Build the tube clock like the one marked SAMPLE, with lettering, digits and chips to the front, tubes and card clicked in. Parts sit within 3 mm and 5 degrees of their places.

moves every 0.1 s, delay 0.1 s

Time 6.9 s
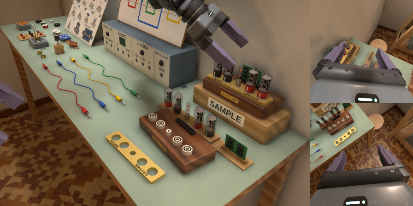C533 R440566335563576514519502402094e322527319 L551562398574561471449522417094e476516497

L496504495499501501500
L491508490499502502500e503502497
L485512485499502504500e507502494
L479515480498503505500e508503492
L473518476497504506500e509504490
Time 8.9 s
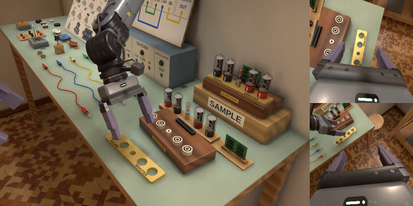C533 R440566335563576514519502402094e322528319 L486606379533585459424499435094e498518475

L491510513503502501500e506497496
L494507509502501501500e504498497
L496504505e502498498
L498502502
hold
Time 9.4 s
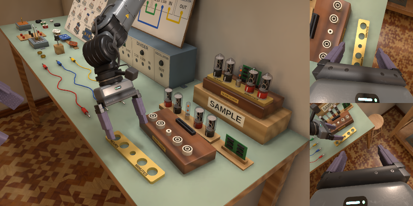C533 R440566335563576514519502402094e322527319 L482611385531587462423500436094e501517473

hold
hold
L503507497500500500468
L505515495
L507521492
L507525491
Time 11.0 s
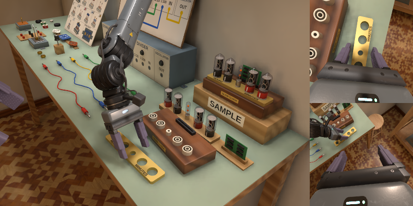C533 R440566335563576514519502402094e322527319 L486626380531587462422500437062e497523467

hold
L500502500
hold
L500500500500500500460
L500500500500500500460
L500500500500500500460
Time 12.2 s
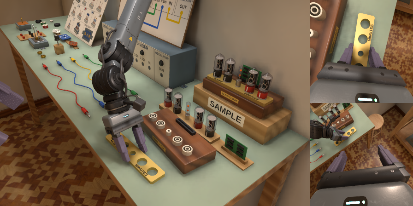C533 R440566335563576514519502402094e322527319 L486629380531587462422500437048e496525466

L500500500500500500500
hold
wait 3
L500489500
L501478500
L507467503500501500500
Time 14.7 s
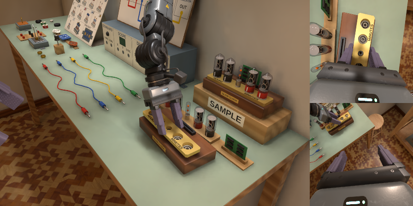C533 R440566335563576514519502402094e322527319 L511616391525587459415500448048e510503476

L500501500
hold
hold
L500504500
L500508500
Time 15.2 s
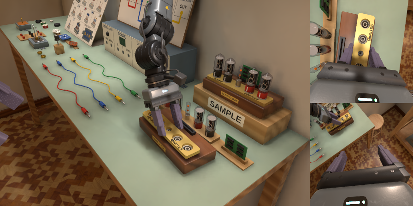C533 R440566335563576514519502402094e322527319 L511617391525587459415500448048e509504476

L500506500
hold
hold
L500500500
L500500500500500500512
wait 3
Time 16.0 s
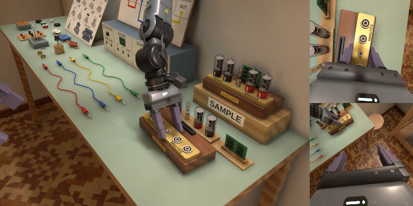C533 R440566335563576514519502402094e322527319 L511619391525587458414500448048e509506476

hold
hold
L500499501
L500489503
L501479508500499500487
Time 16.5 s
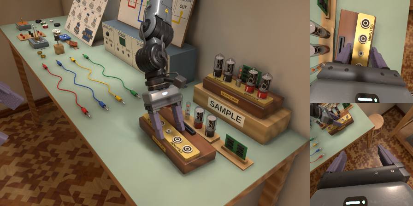C533 R440566335563576514519502402094e322527319 L511618391525587458414500448060e509505476

L505476523500498500500
L508479538500498500500
L510484548500497500500
L511488551500496500500
L511491550500497500500
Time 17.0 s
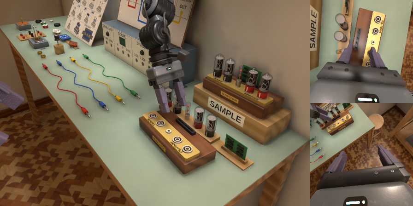C533 R440566335563576514519502402094e322527319 L514607410527587460417500444046e513489484

L511492547500497500500
L509494536
L506496524500498500500
L503498512
hold
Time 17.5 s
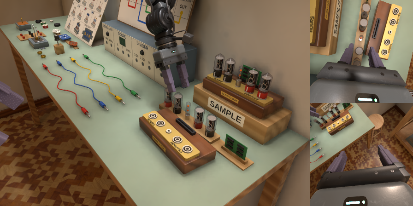C533 R440566335563576514519502402094e322527319 L519604429529588461420500440047e514475488

hold
hold
L500509500
L501517500
L500521499
L501522499
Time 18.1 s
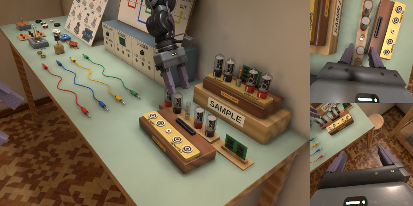C533 R440566335563576514519502402094e322527319 L519607430529588461420500440047e513478488

L500520500
L500516500
L500509500
hold
hold
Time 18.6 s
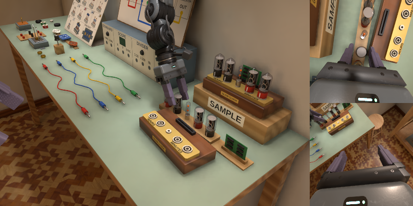C533 R440566335563576514519502402094e322527319 L519617429529588461420500440047e511487488

L500499500500500500460
L500500500500500500460
L500500500500500500460
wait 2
L500500500500500500463
hold
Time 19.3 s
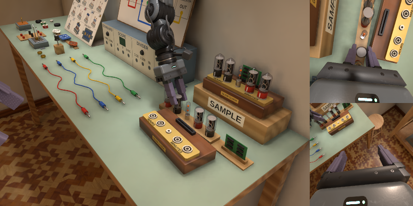C533 R440566335563576514519502402094e322527319 L519617429529588461420500440030e511487488

hold
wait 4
L500491500
L499480499
L495471495500501500500
L488468489500502500500
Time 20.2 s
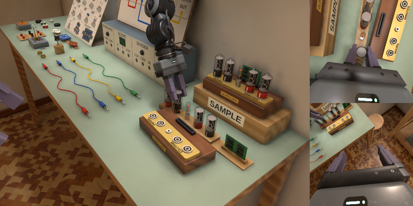C533 R440566335563576514519502402094e322527319 L519611429529588461420500441029e512483488

L477477480500503500500
L469489472500504500500
L466497469500504501500
L469500472500504501500
L477500479500503500500
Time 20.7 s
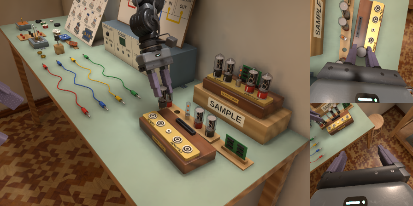C533 R440566335563576514519502402094e322527319 L505602416526588460416500446029e513481488

L485500486500502500500
L493500493
hold
L500500500
hold
L500501500
L500505500
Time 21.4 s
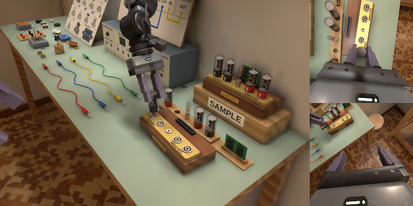C533 R440566335563576514519502402094e322527319 L499603411525588459415500448029e512487487

L499509500
L499511500
L500511501
L500509500
L500507500
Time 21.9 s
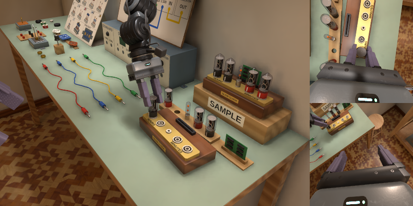C533 R440566335563576514519502402094e322527319 L499607411525588459415500448029e510491486

L500507499
hold
L500503500
L500499500
L500498500
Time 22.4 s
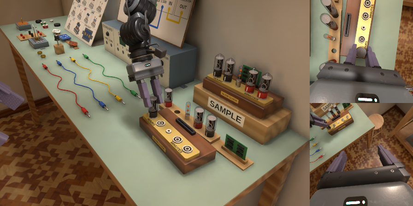C533 R440566335563576514519502402094e322527319 L499607411525588459415500448029e510491487

hold
hold
L500498500500500500518
hold
hold
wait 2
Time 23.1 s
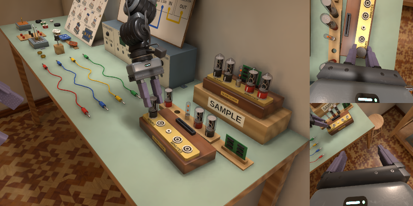C533 R440566335563576514519502402094e322527319 L499607411525588459415500448036e510491487

hold
L500499501
L500492501
L499482502
L499471503
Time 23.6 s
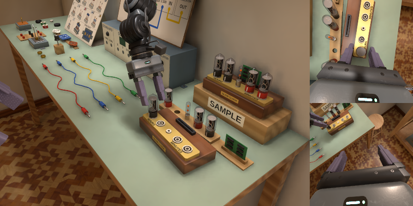C533 R440566335563576514519502402094e322527319 L499604411525588459415500448047e511489487

L502467507
L509480519500498500500
L515499532500497500500
L518512539500496500500
L519517538499496499500
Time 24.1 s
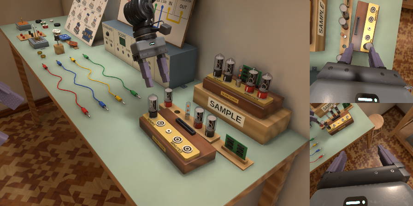C533 R440566335563576514519502402094e322527319 L503595422526588460416500445047e514475488

L518517535499497499500
L515516532500498500500
L512512524500498500500
L508508517500498500500
L504504508
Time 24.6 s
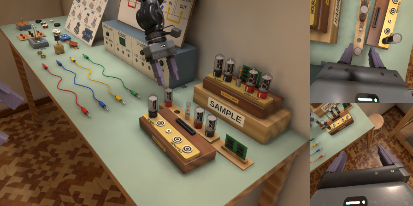C533 R440566335563576514519502402094e322527319 L511603438529587460419500441047e513473490

hold
hold
L500508499
L500517499
L500522500
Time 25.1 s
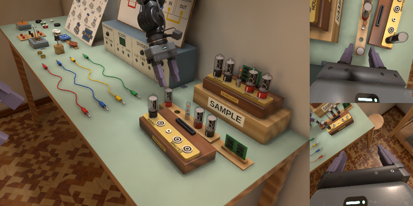C533 R440566335563576514519502402094e322527319 L512606439529587461420500441047e513475490

L500522500
L500520500
L500516500
L500508500
L500502500
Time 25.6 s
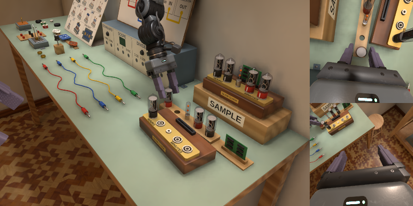C533 R440566335563576514519502402094e322527319 L512617439529587460420500441047e510485490

hold
L500500500500500500460
L500500500500500500460
L500500500500500500460
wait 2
L500500500500500500468
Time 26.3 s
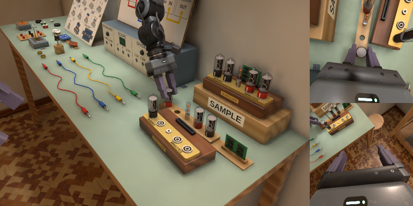C533 R440566335563576514519502402094e322527319 L512617439529587461420500441030e509486490

hold
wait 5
L500489500
L500477498
L502469489
L502467476500501500500
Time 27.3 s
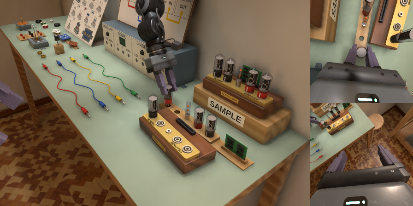C533 R440566335563576514519502402094e322527319 L512612439529587461420500441029e511481490

L502478461500502500500
L503492452500502500500
L503499447500502500500
L503500446500503500500
L503500447
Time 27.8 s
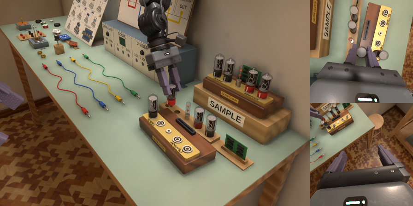C533 R440566335563576514519502402094e322527319 L513603418528587460418500443029e513480488

L503500448500502500500
L503500450500503501500e502526481
L503500453
L503499463500501500500
L501500476500501500500
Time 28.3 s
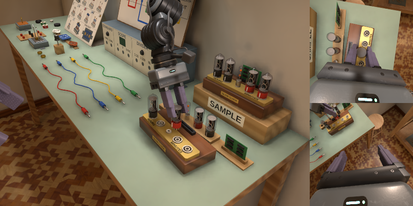C533 R440566335563576514519502402094e322528319 L515603389526587459415500447029e514494479

L501500489
hold
L500500500
hold
hold
hold
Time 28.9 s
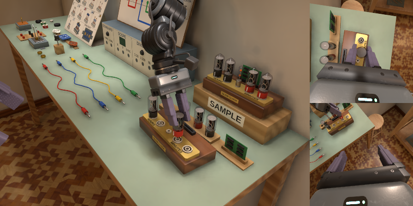C533 R440566335563576514519502402094e322528319 L516603383525587459415500448029e513498476

hold
L500500501
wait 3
L500505500
L501509500
L500511500
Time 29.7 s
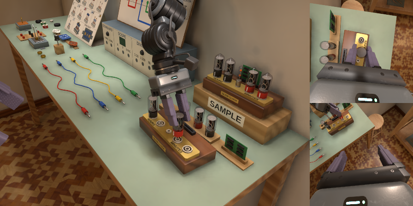C533 R440566335563576514519502402094e322528319 L516604383525587459415500448029e513499475

L500510500
L500509499
L500508500
L500508500
hold
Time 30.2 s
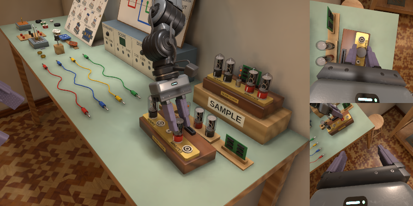C533 R440566335563576514519502402094e322527319 L516607383525587458415500448029e512501475

L500503500
L500499501
hold
L500498500
hold
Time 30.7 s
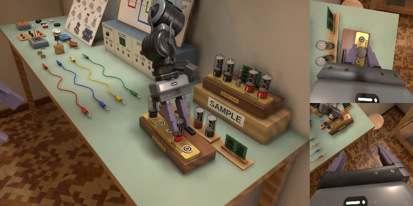C533 R440566335563576514519502402094e322528319 L516607383525587458415500448029e512501475

hold
L500498500500500500518
hold
hold
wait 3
L500496501
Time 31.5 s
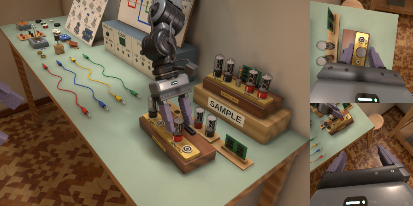C533 R440566335563576514519502402094e322528319 L516607383525587458415500448047e512501475

L500486502
L501476505500500500487
L502469511
L505477523500499500500
L510496536500497500500
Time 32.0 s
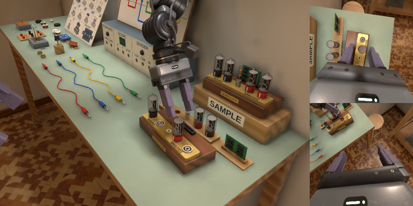C533 R440566335563576514519502402094e322528319 L516595387526587458415500447047e515493478

L513510543500497500500
L515514545500497500500
L515514543500497500500
L513514541500497500500
L511511534
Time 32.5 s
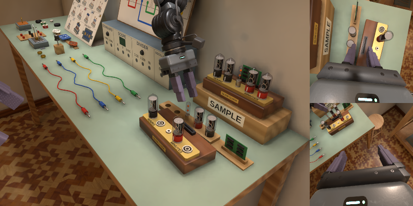C533 R440566335563576514519502402094e322528319 L524601410528587460418500442034e515480485

L508508525500498499500
L505505514
L502502506
L501500501500500500500
L500500500
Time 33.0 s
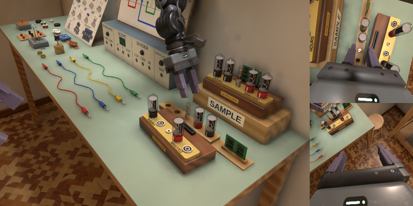C533 R440566335563576514519502402094e322528319 L527604420529587461420500441034e515478487

hold
L500505500
L500513499
L499521499
L499525500
L500524500
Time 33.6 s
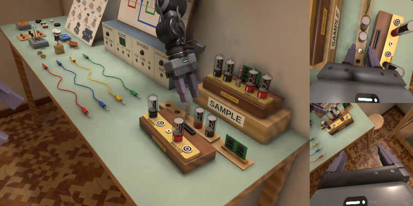C533 R440566335563576514519502402094e322528319 L527609419529587460419500441034e514483486

L500520500
L500513500
L500505500
hold
L501499500500500500466
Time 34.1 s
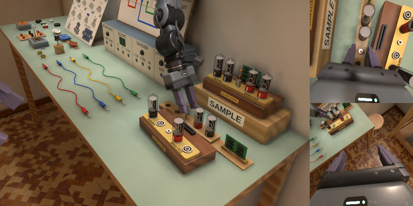C533 R440566335563576514519502402094e322528319 L527618420529587460419500441034e511491485

L500500500
hold
hold
hold
hold
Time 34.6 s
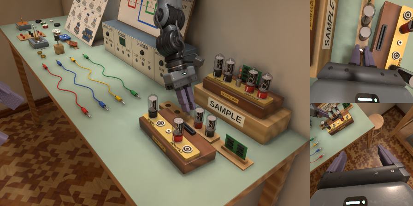C533 R440566335563576514519502402094e322528319 L527618420529587460419500441014e511491485

hold
hold
L500489500
L499478498
L495470491500501500500
L488468481500502500500
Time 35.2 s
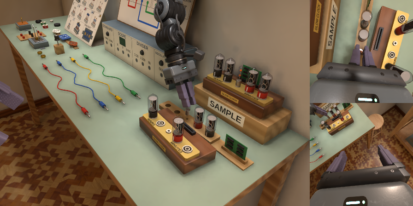C533 R440566335563576514519502402094e322528319 L526612419529587461419500441013e513487486

L481478469500503500500
L476491461500503500500
L473499458500504500500
L475501461500504500500
L481500470
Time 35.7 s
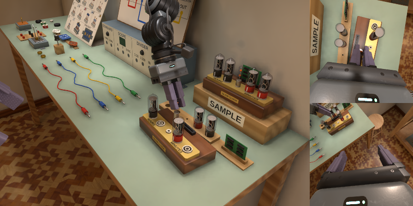C533 R440566335563576514519502402094e322528319 L515604400527587459416501446013e513488484

L488500480500502501500
L494500491
hold
hold
L500500500
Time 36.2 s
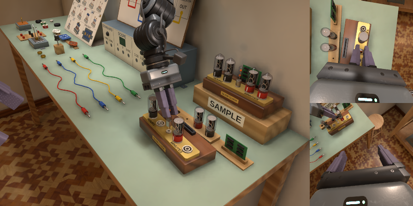C533 R440566335563576514519502402094e322528319 L510604393525587458415500448013e512495481

L500501500
L500505500
L500510500
L500511500
L500510500
L500509500
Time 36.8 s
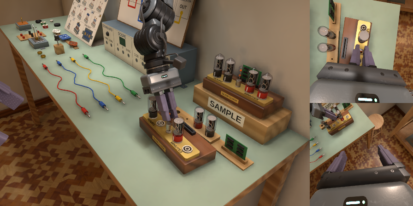C533 R440566335563576514519502402094e322528319 L510607392525587458415500448013e511497480

L500508500
L500507500500500500500
hold
L500503500
L500499501
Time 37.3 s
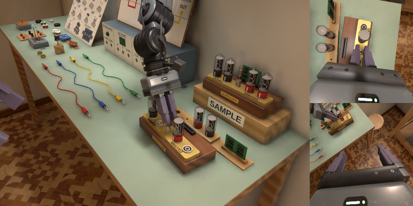C533 R440566335563576514519502402094e322528319 L510609392526587458415500448013e511499480

hold
L500498501
hold
hold
L500498501500500500521
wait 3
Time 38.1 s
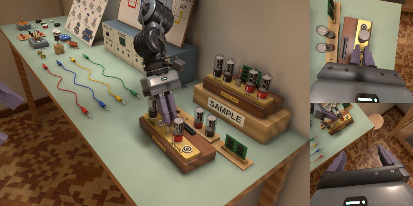C533 R440566335563576514519502402094e322528319 L510608392526587458415500448017e511498480

hold
hold
L499495500
L499487500
L501476502500500500513
